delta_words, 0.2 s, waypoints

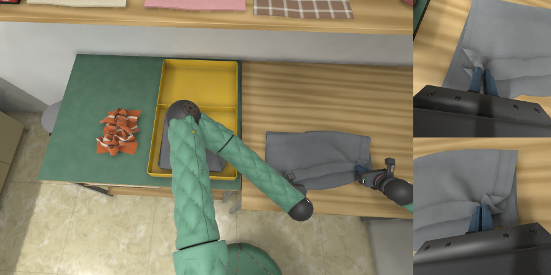R 654 1014 255, -9 79 61, 99 0 14, 3. L 321 1015 202, 4 79 61, 100 0 -7, 8. Base. Camera 1046, -1 93 37, 100 1 0

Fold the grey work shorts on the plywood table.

R right 2 down 1 away 13 tipaway 0 close 3 L right 2 away 12 tipaway 0 close 1 B489497500
